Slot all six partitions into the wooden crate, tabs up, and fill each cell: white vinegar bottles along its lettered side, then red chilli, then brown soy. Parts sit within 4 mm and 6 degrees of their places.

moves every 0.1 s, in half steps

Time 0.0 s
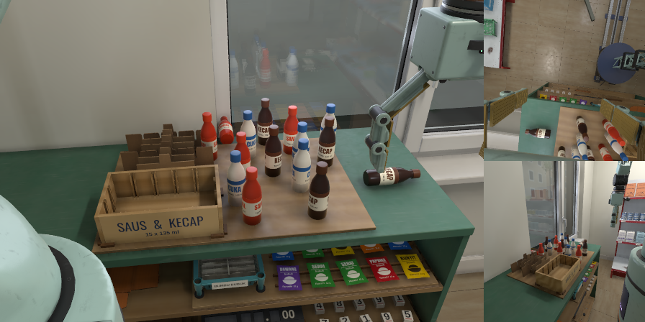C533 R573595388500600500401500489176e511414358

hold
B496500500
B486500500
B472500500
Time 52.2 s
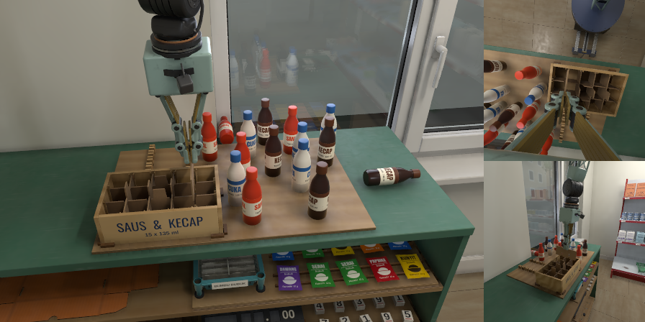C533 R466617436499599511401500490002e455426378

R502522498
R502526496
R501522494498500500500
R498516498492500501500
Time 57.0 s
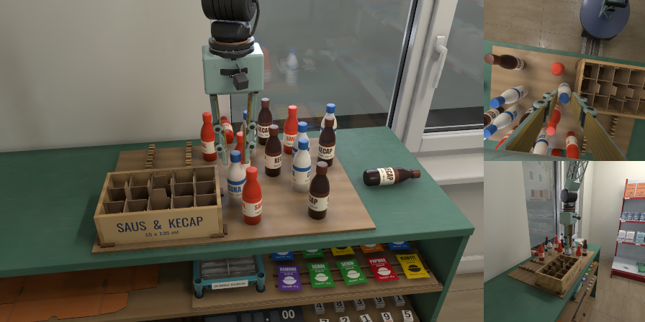C533 R490625447500600500401500489030e470440388

R500500500500500500470
hold
R500496500
R500476500
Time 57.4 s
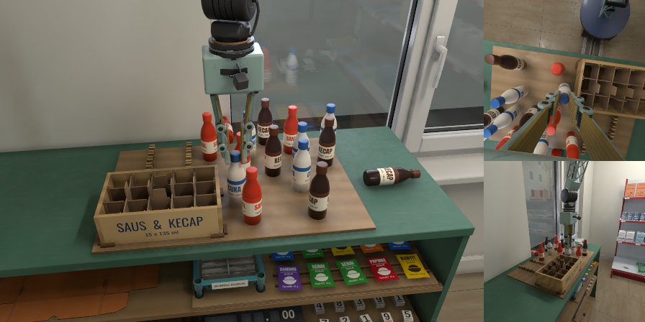C533 R490625447500600500401500489024e470440388

R500448500
R500408500
R496382498
R477374490
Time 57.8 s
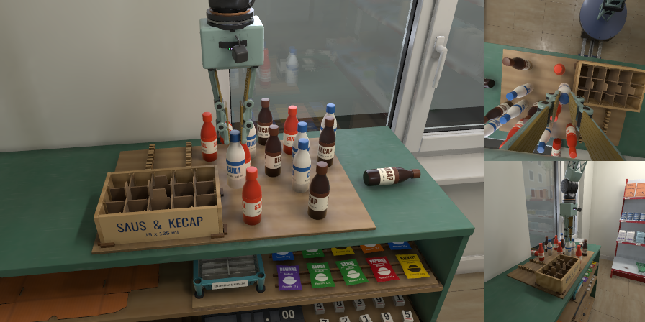C533 R490608447500600501401500489024e466429379

R454386481
R420412466
R393432455
R376454449
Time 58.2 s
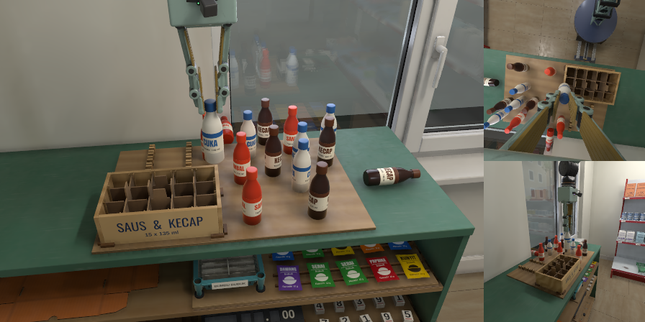C533 R474588441501600502401501490024e454414364

R372468447
R370484445
R369492443
R370506445
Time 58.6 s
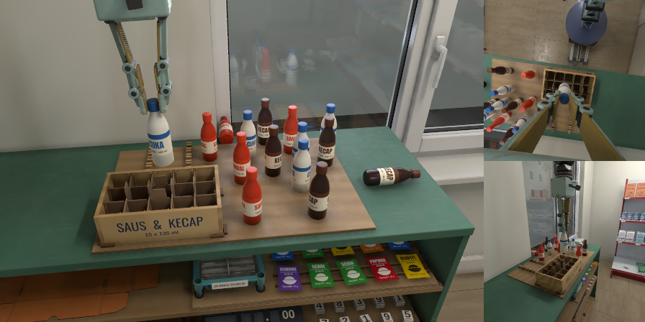C533 R447584430502600502401502490024e438407355

R374520447
R393546455
R418566464
R454568481
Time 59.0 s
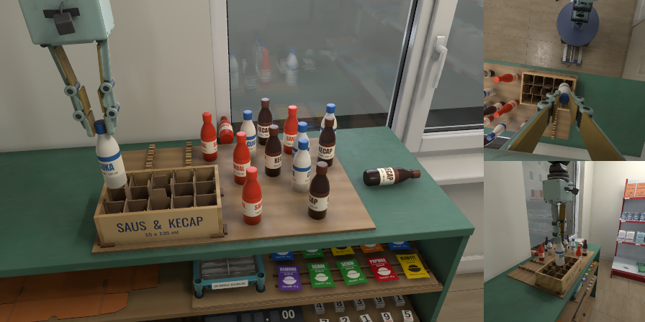C533 R425592420502600501401502489024e426407357

R481554492
R498532498
R502516500
hold
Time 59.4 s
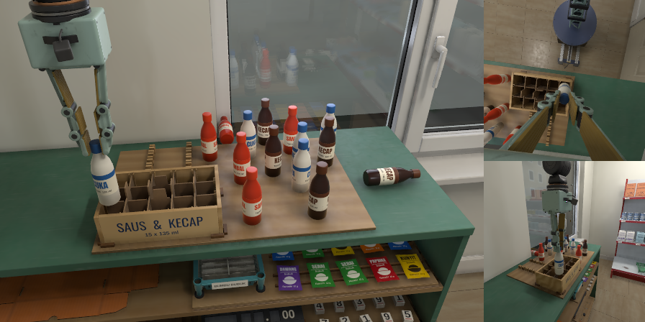C533 R423600420500600500401500490024e426412363

hold
hold
hold
R500516500
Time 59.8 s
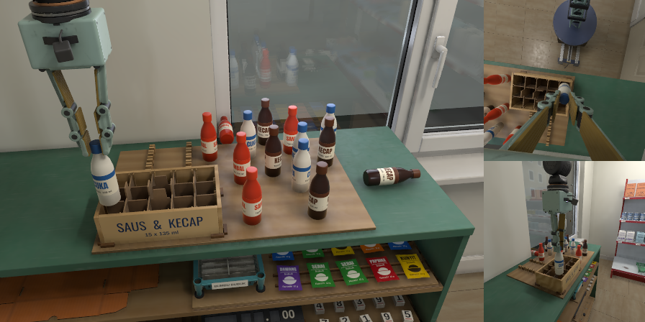C533 R423600419500600500401500489024e425412363

R500534500
R500548500
R500552500
R500562500
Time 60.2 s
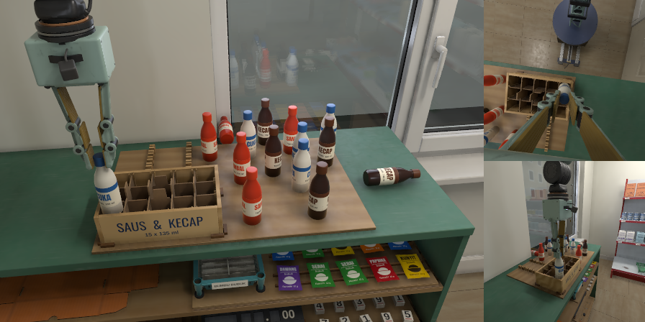C533 R423609419500600500401500489024e425417371

R500568500
R500562500
R500546500
R500524500
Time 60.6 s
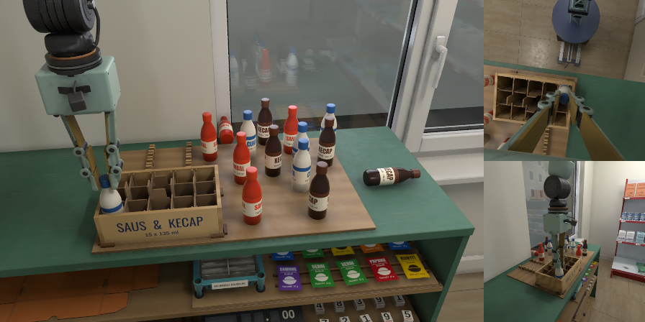C533 R423622420500600500401500489024e425426381

R500506498
hold
hold
R500500500
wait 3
R500500500500500500510
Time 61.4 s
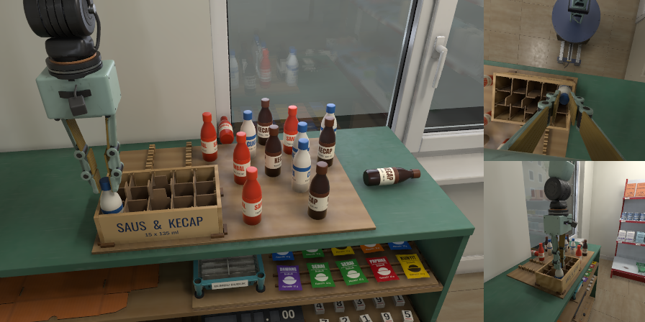C533 R423623419500600500401500489024e425426382

R500500500500500500508
hold
hold
R500498500
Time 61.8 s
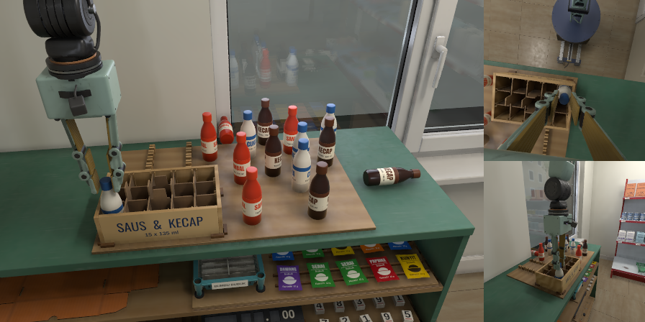C533 R423623419500600500401500489032e425426382

R500482500
R502458502
R517422506
R538396514498500500510
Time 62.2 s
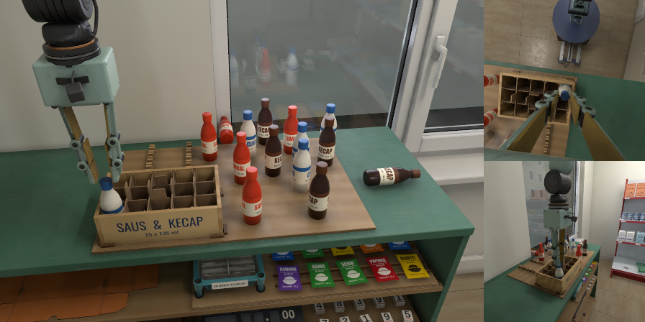C533 R424614420500600501401500489032e426420375

R569404525498500500500
R597432538
R620464548
R632478551
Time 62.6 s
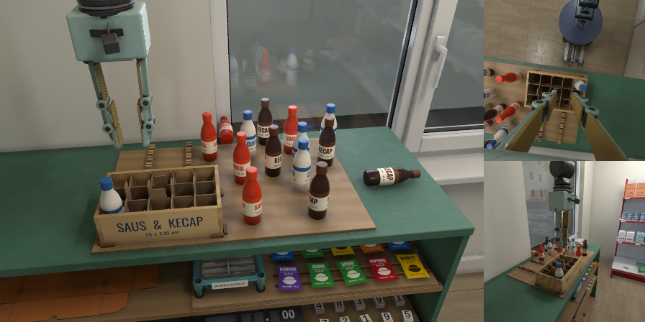C533 R442599427499600500401499489042e438413365

R636486552
R636488552
R636486552
R636488552
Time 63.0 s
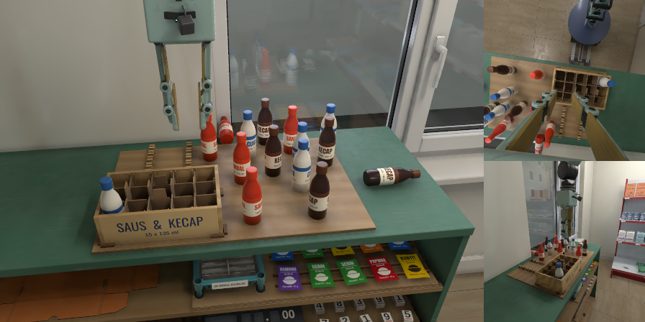C533 R470595437498600499401498489042e455417368

R636490552
R636490552
R636496552
R636506552
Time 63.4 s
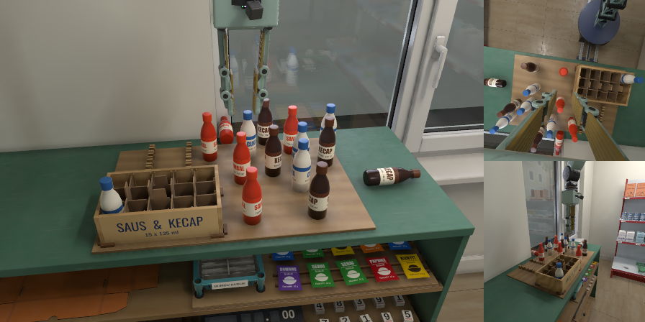C533 R498593448498600499401498489042e470424372

R634524552
R630542549
R609568541
R582590530
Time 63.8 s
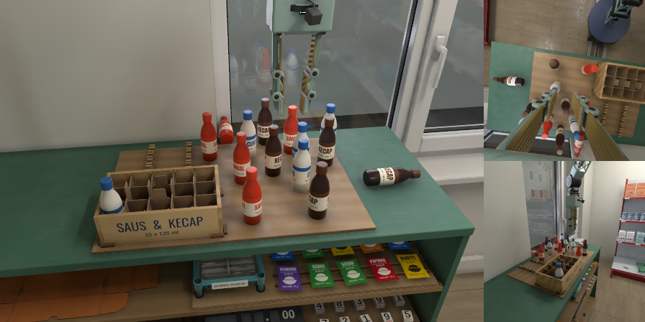C533 R524601457497600498401497489042e486438380

R546588517
R519568508
R504538502
R500520500
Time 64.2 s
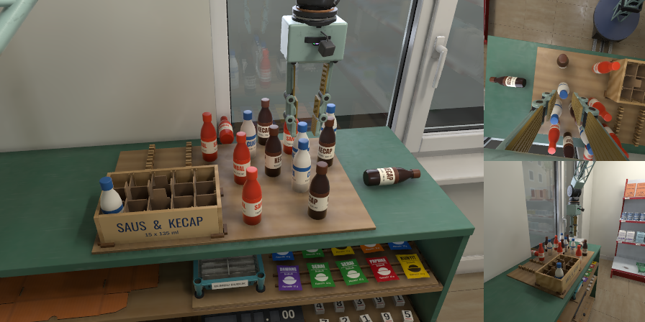C533 R531615460499600499401499489042e492448386

hold
hold
hold
R502520502
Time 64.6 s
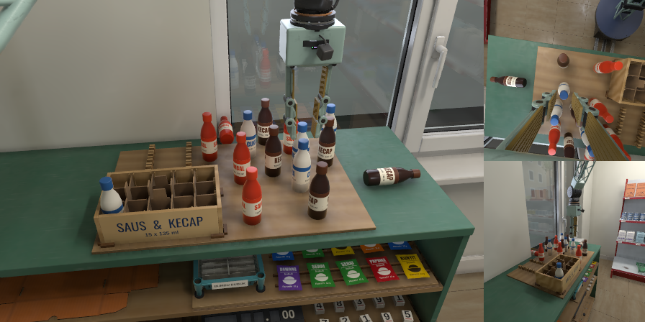C533 R530616460500600500401500489042e491448386

R502538502
R500548502
R500538500502500500460
R500520500502500500460
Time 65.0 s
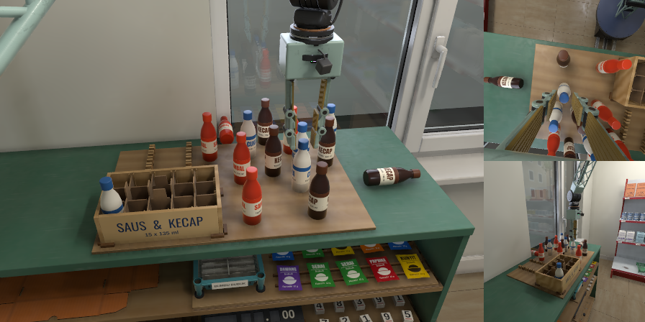C533 R531624460500600500401500489042e493453389

R500508500500500500460
hold
R500498500500500500468
hold
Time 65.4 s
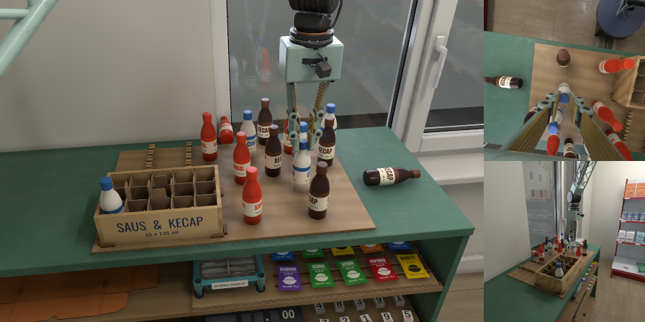C533 R531625460500600500401500489024e493454389

R500496498
R500476500
R496450498
R473422489
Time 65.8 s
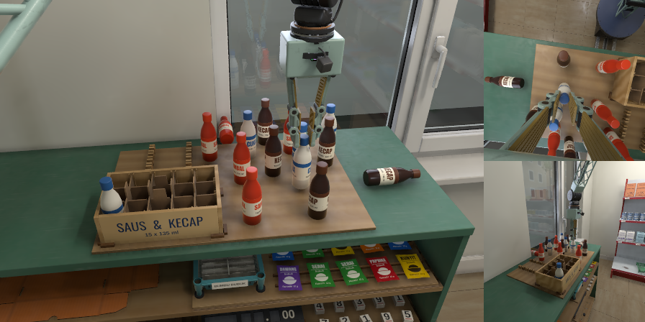C533 R530620460500600500401500489024e492450387

R445412478
R411420461
R388440451
R376454449
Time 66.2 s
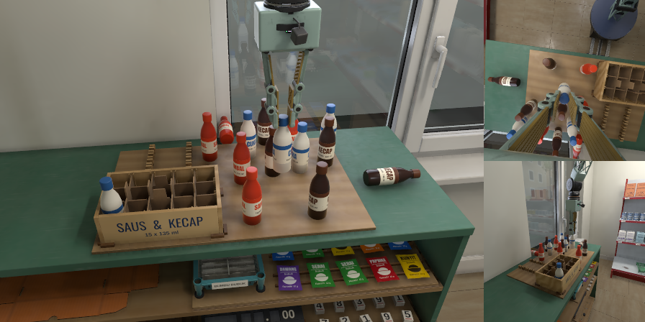C533 R514604453501600502401501490024e479433378

R372456447
R374456447
R374458445
R374458447
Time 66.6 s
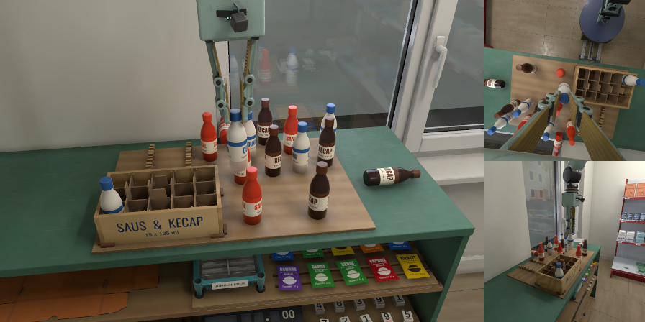C533 R487595442502600502401502490024e462420369

R374460447
R372464445
R370470445
R370482445
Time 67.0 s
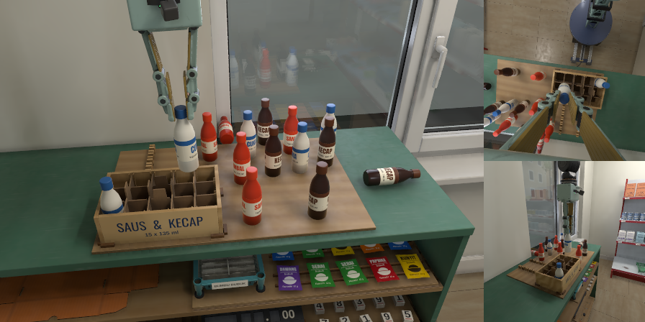C533 R460588431502600502401502490024e446409359

R372498447
R393528455496500504500
R420554466
R456562483
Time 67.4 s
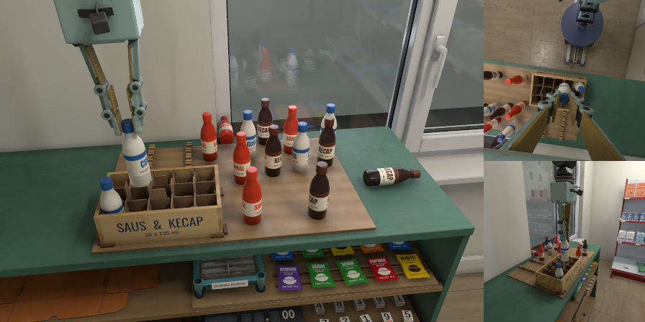C533 R438592422502600501401502490024e433408357

R481554492
R496532498
R500516500
hold
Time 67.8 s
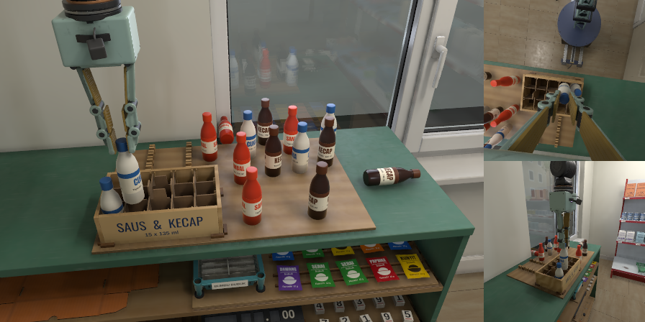C533 R435600421500600500401500490024e433412364

hold
hold
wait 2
R500500498
hold
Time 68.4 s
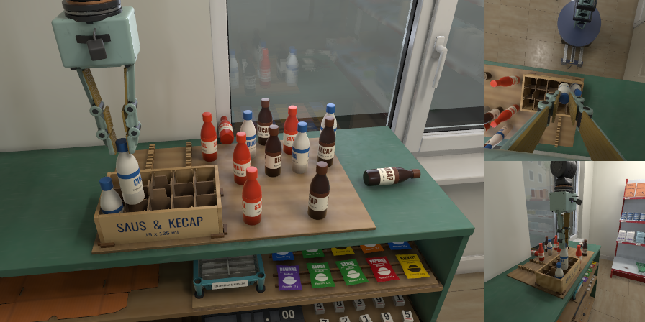C533 R435600420500600500401500490024e433412364

hold
hold
R500514500
R500532500
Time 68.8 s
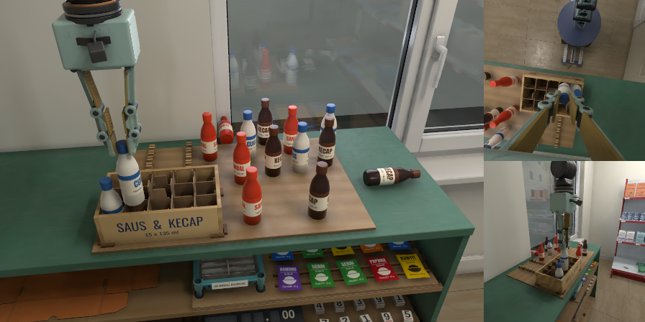C533 R435602420500600500401500490024e433413365

R500548500
R500554500
R500562500
R500568500
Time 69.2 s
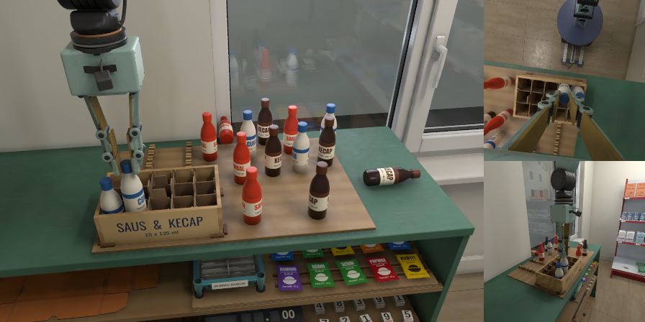C533 R435615420500600500401500490024e434420374

R500562500
R500546500
R500524500
hold
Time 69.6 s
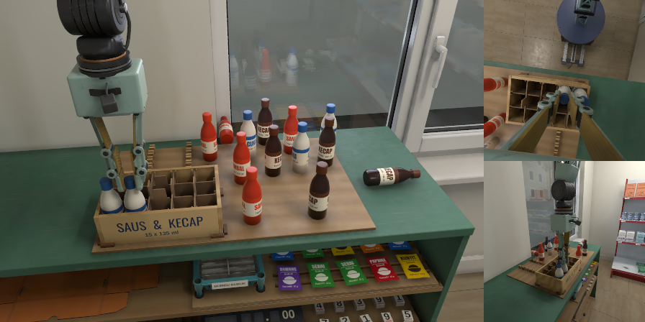C533 R435623420500600500401500490024e434427382

hold
R500502500500500500510
R500502500500500500508
hold
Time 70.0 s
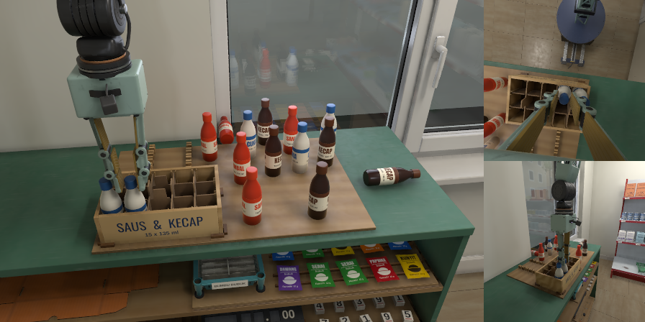C533 R435623420500600500401500490032e434427382

hold
R500496500
R500478502
R503452506
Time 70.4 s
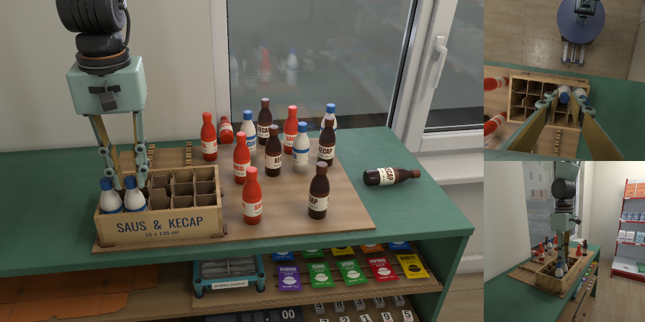C533 R435620421500600500401500490032e434426381

R514422519
R530408537500500500510
R551422563498500500500
R567450585
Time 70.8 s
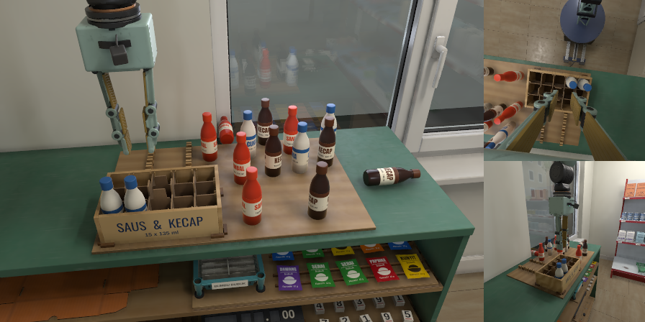C533 R443603430500600501401500489041e437417370

R579476604
R584488608
R586494610
R586496612
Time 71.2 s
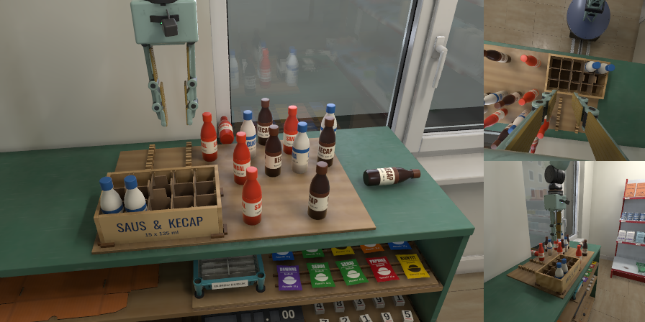C533 R460600452499600498401499490042e447424378

R586494610
R588494611
R588500611
R586506610
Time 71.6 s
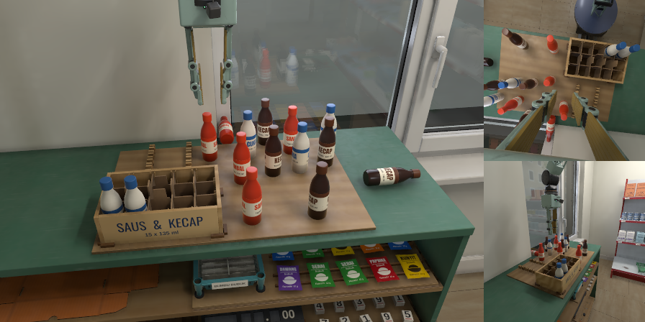C533 R478599475499600498401498490042e457436388

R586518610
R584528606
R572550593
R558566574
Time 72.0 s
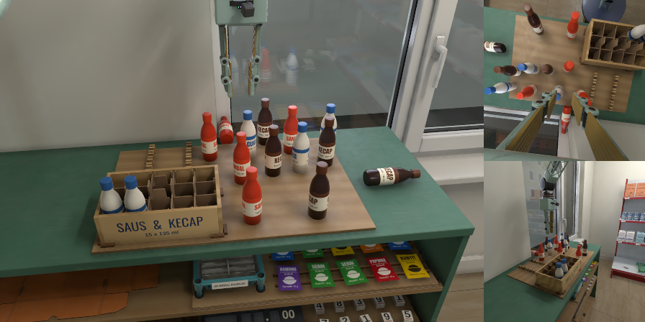C533 R494606495498600497401498490042e467455401

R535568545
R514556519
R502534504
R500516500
